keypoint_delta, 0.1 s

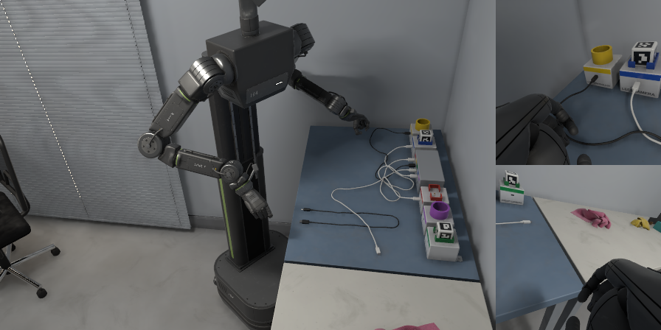R -25 1045 1162, 30 94 16, 48 0 -88, 10, tips 14 23 91, 14 56 92, 5 37 62, -8 34 55, -18 33 50. L 423 1057 1665, 29 90 -33, -74 -1 -68, 15, tips 14 -20 90, 14 -59 92, 6 -37 63, -8 -34 56, -17 -33 50. Base. Camera 1152, -5 58 81, 100 9 0

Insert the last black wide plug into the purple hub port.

R499500499501501500501501500t500500501i500500500m500500500r500500499l500500500 L499500499497499497504499503t500500500i499500500m500500500r500500500l500500500 B515476496
